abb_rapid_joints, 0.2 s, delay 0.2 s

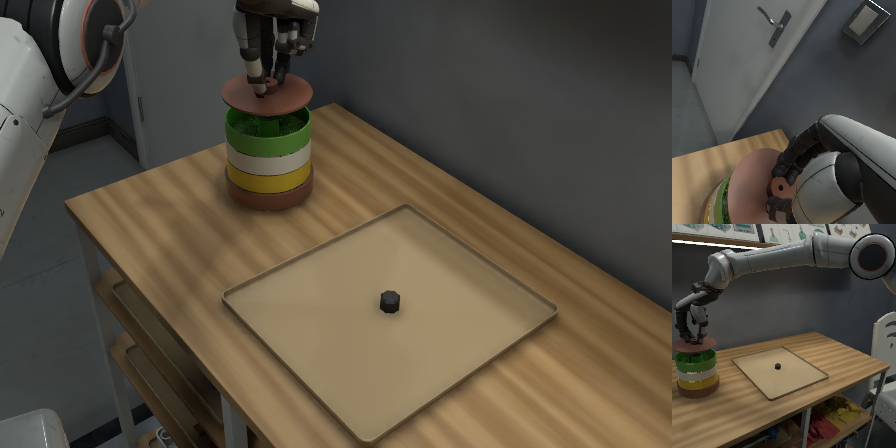R joints -51 54 48 -16 48 -7, 592 671 955, 1 -1 -100, 68 74 0, 25, tips 22 43 176, 33 88 178, 9 89 178, -14 61 79, -31 59 72. Torso joints 501. Camera 225 -346 1499, 35 71 -61, 91 -42 3
MoveAbsJ [-50.9,54.1,48.1,-16.4,47.5,-7.2], vmax, fine, tool0;
g_MoveTo 24.6;
Set_thumb [21.7,42.5,176.2];
Set_index [33.4,88.1,177.8];
Set_middle [9.0,88.7,178.0];
Set_ring [-14.1,61.2,79.5];
Set_little [-30.9,59.1,72.2];
Set_torso [501.1];

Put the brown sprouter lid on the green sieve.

MoveAbsJ [-51.0,53.2,50.4,-16.3,44.8,-5.9], vmax, fine, tool0;
g_MoveTo 10.1;
Set_thumb [22.7,58.0,172.3];
Set_index [32.2,81.1,175.8];
Set_middle [8.7,80.7,175.0];
Set_ring [-14.3,61.6,79.1];
Set_little [-30.3,58.9,72.9];
